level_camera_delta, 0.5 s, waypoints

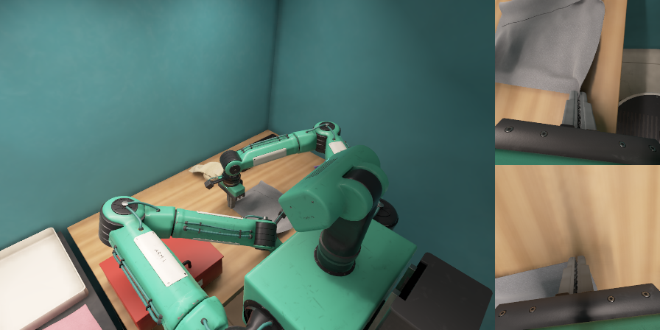R -36 828 820, 0 100 0, -64 0 77, 2. L 105 815 649, 18 79 58, 66 34 -67, 2. Base. Camera 841, 2 61 79, 100 -3 0

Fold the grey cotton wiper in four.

R499501501500500500501 L502500499500501500501 B500500500
